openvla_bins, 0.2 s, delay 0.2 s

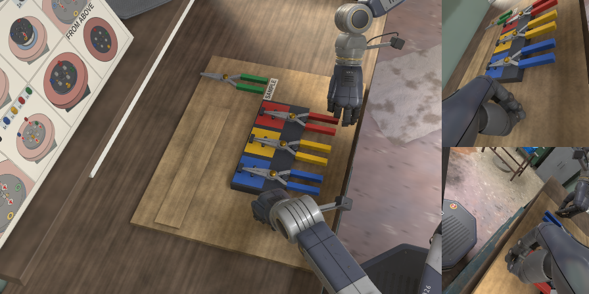R 303 -66 1398, 5 63 77, -15 77 -62, 0, tips 14 42 124, 24 50 125, 6 51 126, -10 41 60, -22 40 54. L 123 166 1245, 3 63 78, 29 74 -61, 0, tips 14 -48 122, 22 -44 123, 6 -48 123, -10 -42 57, -22 -41 52. Base. Camera 1094, -5 -64 -77

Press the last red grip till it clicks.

127 126 122 128 128 129 1 128 128 128 128 128 128 128 128 128 128 128 128 128 128 128 128 128 128 128 128 128 0 128 128 128 128 128 128 128 128 128 128 128 128 128 128 128 128 128 128
